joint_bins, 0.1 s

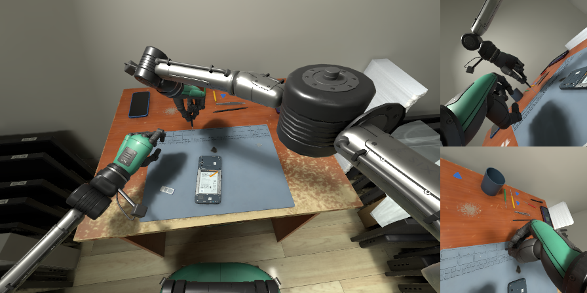R joints 92 -13 -95 48 56 -89 93, 582 101 847, -13 -2 -99, 85 -51 -10, 0, tips 13 38 124, 21 48 122, 4 54 123, -9 33 67, -19 34 62. L joints -15 40 -8 122 -2 0 25, 480 175 830, 73 -26 -63, -52 38 -76, 10, tips 17 -29 107, 18 -65 108, 6 -43 74, -10 -40 66, -21 -40 60. Torso joints 217. Base. Head 0 44. Camera 148 1 1258, 60 0 -80, 0 -100 0

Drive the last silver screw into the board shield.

127 128 128 128 127 128 128 1 128 128 128 128 128 128 128 128 128 128 128 128 128 128 128 128 128 128 128 128 128 128 27 128 128 128 128 128 128 128 128 128 128 128 128 128 128 128 128 128 128 128 128 128
